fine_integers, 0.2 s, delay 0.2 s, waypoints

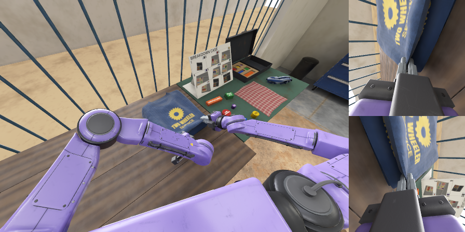R 481 -297 72, 71 28 -64, 59 24 77, 7. L 405 -103 72, 72 28 -64, -60 -23 -77, 8. Base. Head -15 52. Camera 123 -20 636, 59 -16 -79, -26 -97 0
48112,-29688,7224,13920,20517,9600,674,40498,-10265,7248,-19359,13247,-6185,812,0,0,0,-2638,9070

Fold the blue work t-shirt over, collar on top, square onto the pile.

46679,-30243,5953,13912,20533,9592,609,38991,-10753,6066,-19333,13342,-6216,825,-74,0,-7,-2648,9069
